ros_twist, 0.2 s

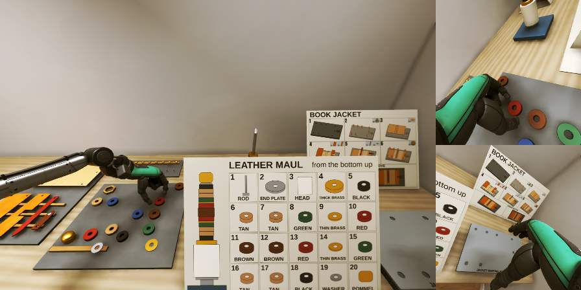R 379 -425 251, 0 0 -100, 97 -26 0, 96, tips 15 -12 123, 21 106 124, 4 106 125, -13 107 122, -28 104 102. L 553 243 39, -11 -13 -98, -80 60 1, 25, tips 15 -19 125, 15 -75 125, 7 -44 74, -10 -40 66, -22 -39 60. Base. Camera 157 6 466, 87 6 -49, 7 -100 -1

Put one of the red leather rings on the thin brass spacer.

right_twist: {linear: {x: 0.000, y: 0.000, z: 0.000}, angular: {x: 0.00, y: 0.00, z: 0.00}}
right_gripper: {position: 0.096}
right_thumb: {thumb_x: 0.000, thumb_y: 0.000, thumb_z: 0.000}
right_index: {index_x: 0.000, index_y: 0.000, index_z: 0.000}
right_middle: {middle_x: 0.000, middle_y: 0.000, middle_z: 0.000}
right_ring: {ring_x: 0.000, ring_y: 0.000, ring_z: 0.000}
right_little: {little_x: 0.000, little_y: 0.000, little_z: 0.000}
left_twist: {linear: {x: 0.001, y: -0.005, z: -0.016}, angular: {x: 0.00, y: 0.00, z: -0.02}}
left_gripper: {position: 0.025}
left_thumb: {thumb_x: 0.000, thumb_y: 0.000, thumb_z: 0.000}
left_index: {index_x: 0.000, index_y: 0.000, index_z: 0.000}
left_middle: {middle_x: 0.000, middle_y: 0.000, middle_z: 0.000}
left_ring: {ring_x: 0.000, ring_y: 0.000, ring_z: 0.000}
left_little: {little_x: 0.000, little_y: 0.000, little_z: 0.000}
cmd_vel: {linear: {x: 0.000, y: 0.000}, angular: {z: 0.00}}
